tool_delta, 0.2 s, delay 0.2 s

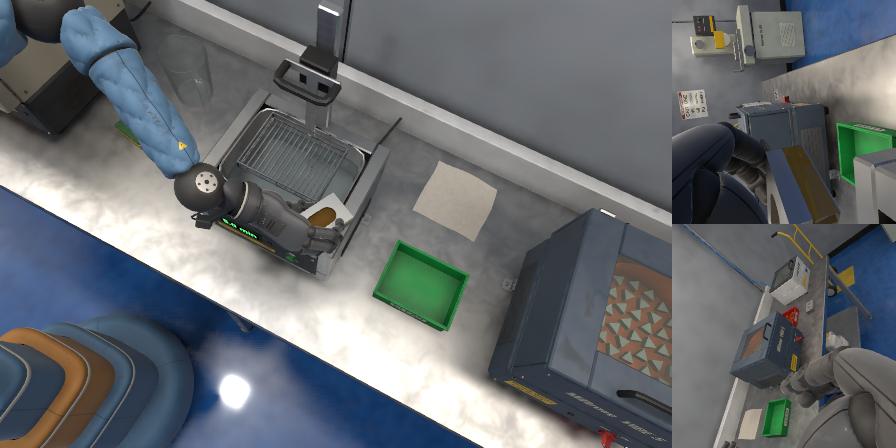R -338 300 -295, 24 21 95, 89 35 -30, 96, tips 17 -13 122, 29 106 124, 6 107 125, -18 107 121. L 27 678 286, 63 60 49, -61 0 79, 54, tips 17 -12 124, 27 -82 125, 6 -83 125, -15 -75 121. Camera 969, 8 92 38, 100 -8 0

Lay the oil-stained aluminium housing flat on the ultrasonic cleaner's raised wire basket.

R500500500500500500500 L479591524476500482485t502473495i499518498m500510498r499499500
